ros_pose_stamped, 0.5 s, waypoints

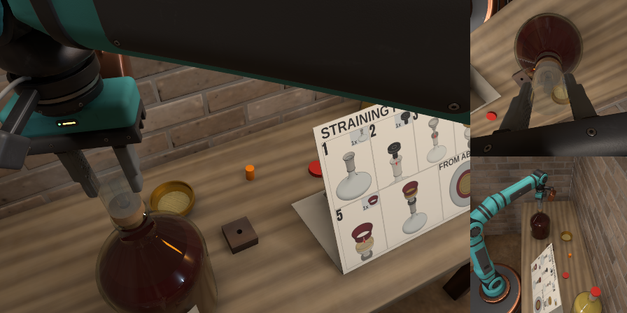R 526 297 348, 0 0 -100, 46 89 0, 40. Camera 236 294 619, 63 -34 -70, -54 -84 -7
pose: {position: {x: 0.5259, y: 0.2971, z: 0.3483}, orientation: {x: 0.238, y: 0.971, z: -0.001, w: 0.001}}
gripper: {position: 0.0404}

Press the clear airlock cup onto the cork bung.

pose: {position: {x: 0.5250, y: 0.2967, z: 0.3510}, orientation: {x: 0.237, y: 0.972, z: -0.001, w: 0.001}}
gripper: {position: 0.0604}
